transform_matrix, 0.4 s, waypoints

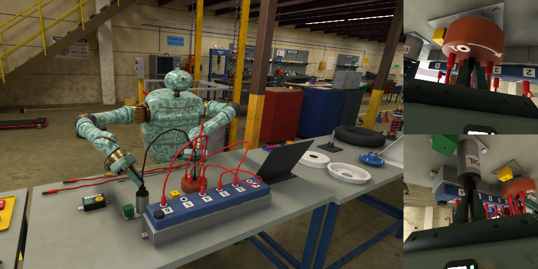R 620 -383 137, 52 49 -70, -75 65 -10, 12. L 603 -123 105, 61 -36 -70, 50 86 0, 11. Base. Camera 1465 -623 627, -81 50 -31, 50 86 6
right matrix: -0.403 -0.754 0.518 0.620 -0.580 0.648 0.493 -0.383 -0.708 -0.102 -0.699 0.137; gripper: 0.012
left matrix: -0.608 0.502 0.615 0.603 0.349 0.865 -0.361 -0.123 -0.713 -0.005 -0.701 0.105; gripper: 0.011
base: 0.000 0.000 0.000

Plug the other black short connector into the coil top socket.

right matrix: -0.403 -0.754 0.518 0.620 -0.580 0.648 0.493 -0.383 -0.708 -0.102 -0.699 0.139; gripper: 0.000
left matrix: -0.612 0.503 0.610 0.604 0.350 0.864 -0.361 -0.123 -0.709 -0.007 -0.705 0.107; gripper: 0.000
